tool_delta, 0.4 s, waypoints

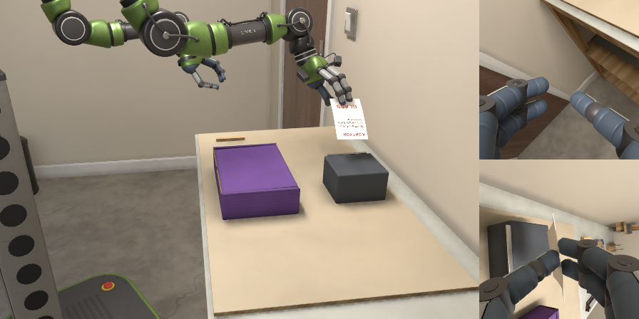R 249 321 1031, 51 45 -73, 6 -87 -49, 0, tips 0 -7 145, 12 7 146, -12 7 147. L -81 388 1484, 77 63 -6, -51 55 -66, 20, tips 0 19 146, 12 -18 147, -12 -18 146. Base. Camera 1389, -1 42 91, 100 2 0

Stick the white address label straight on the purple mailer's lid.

R501505498499500500500t500503499i500496498m500496498 L500500501500500500499t500500500i500500500m500500500 B500500500
